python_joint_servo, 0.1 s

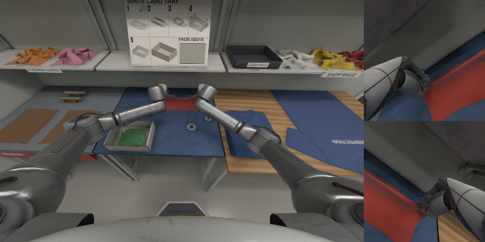R joints 45 24 -47 80 4 -60 59, 812 -121 80, 31 -1 -95, 95 0 31, 0, tips 18 45 134, 27 54 136, 3 53 135, -11 51 131. L joints 54 32 -65 81 9 -58 76, 812 115 81, 31 0 -95, -95 0 -31, 0, tips 18 -47 132, 28 -57 135, 6 -57 134, -11 -52 132. Torso joints 717. Base. Head 0 50. Camera 134 0 630, 64 0 -77, 0 -100 0
right.servo_j([0.790, 0.422, -0.818, 1.391, 0.062, -1.049, 1.037])
right.gripper.move(0.000)
right.move_thumb(0.018, 0.045, 0.134)
right.move_index(0.027, 0.054, 0.136)
right.move_middle(0.003, 0.053, 0.135)
right.move_ring(-0.011, 0.051, 0.131)
left.servo_j([0.937, 0.566, -1.133, 1.420, 0.153, -1.008, 1.330])
left.gripper.move(0.000)
left.move_thumb(0.018, -0.047, 0.132)
left.move_index(0.028, -0.057, 0.135)
left.move_middle(0.006, -0.057, 0.134)
left.move_ring(-0.011, -0.052, 0.132)
torso.move(0.717)
base.move(0.000, 0.000, 0.000)
head.move(0.001, 0.873)

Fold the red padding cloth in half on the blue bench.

right.servo_j([0.772, 0.425, -0.812, 1.424, -0.017, -1.034, 1.070])
right.move_thumb(0.022, 0.076, 0.119)
right.move_index(0.020, 0.035, 0.127)
right.move_middle(0.005, 0.043, 0.130)
right.move_ring(-0.011, 0.051, 0.132)
left.servo_j([0.923, 0.586, -1.133, 1.458, 0.067, -1.008, 1.379])
left.move_thumb(0.021, -0.073, 0.119)
left.move_index(0.021, -0.039, 0.127)
left.move_middle(0.006, -0.050, 0.131)
left.move_ring(-0.011, -0.053, 0.132)
head.move(0.002, 0.873)
